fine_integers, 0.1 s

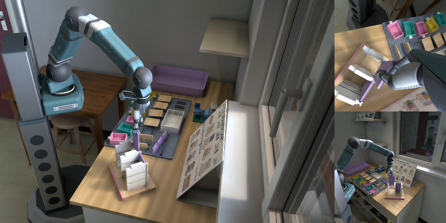R 319 -459 227, -8 -58 -81, 8 80 -59, 0, tips 40 52 118, 21 48 122, 5 40 64. Base. Camera 49 -1319 948, 34 75 -56, 92 -38 5
31933,-45942,22668,-1578,-29390,9568,0,3961,5227,11761,2085,4830,12155,534,4029,6400,0,0,0

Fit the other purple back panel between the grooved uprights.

31934,-45945,22309,-1578,-29390,9567,0,3671,5314,11779,2101,4859,12168,512,4109,6469,-9,0,-5
